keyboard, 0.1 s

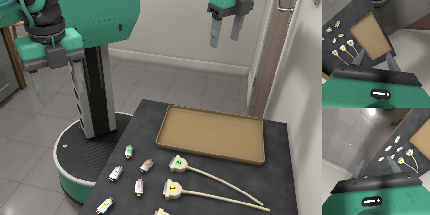R -204 341 505, 0 100 0, 85 0 53, 66. L 170 308 711, -3 100 5, 82 0 57, 64. Camera 609, 1 60 80, 100 -2 0

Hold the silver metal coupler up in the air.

R> d8 f12 s2 q3 x19 L> a5 f10 w6 i3 q7 j3 x14
